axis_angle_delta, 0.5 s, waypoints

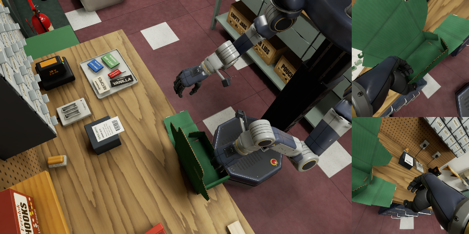R 500 -185 1042, 13 -3 -99, 96 -25 14, 32, tips 15 24 125, 21 70 125, 4 71 126, -13 71 122, -27 73 109. L 504 112 985, -20 5 -98, -95 23 21, 30, tips 15 -24 125, 21 -69 125, 4 -70 125, -12 -70 121, -28 -72 109. Base. Camera 859 267 1899, -27 -39 -88, -87 50 5

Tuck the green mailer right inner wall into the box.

right position: 0.0 0.0 0.0; gripper: 3.2; thumb: 0.0 0.0 0.0; index: 0.0 0.0 0.0; middle: 0.0 0.0 0.0; ring: 0.0 0.0 0.0; little: 0.0 0.0 0.0
left position: 0.2 -0.6 -0.8; rotation: -0.47 -0.83 0.31 0.3; thumb: 0.0 0.0 0.0; index: 0.0 0.0 0.0; middle: 0.0 0.1 0.1; ring: 0.0 0.0 0.0; little: 0.0 0.0 0.0
base: 0.0 0.0 0.0
